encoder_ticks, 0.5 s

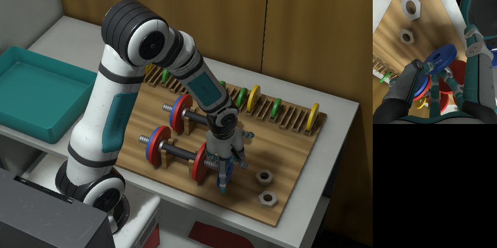R joints 23 20 133 16 17 -128, 455 -147 131, 19 1 -98, 1 100 1, 8, tips 0 -11 146, 90 -30 145, 6 10 146, -6 10 146, -98 -32 141. Torso joints 737. Base. Camera -482 -537 1354, 60 33 -73, 45 -89 -3
2313,2277,3561,2230,2245,596,8,0,-11,146,90,-30,145,6,10,146,-6,10,146,-98,-32,141,737,0,0,2048

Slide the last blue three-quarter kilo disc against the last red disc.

2296,2272,3567,2320,2273,537,11,0,15,126,90,-29,145,-6,-13,128,4,-12,129,-100,-33,140,737,0,0,2048
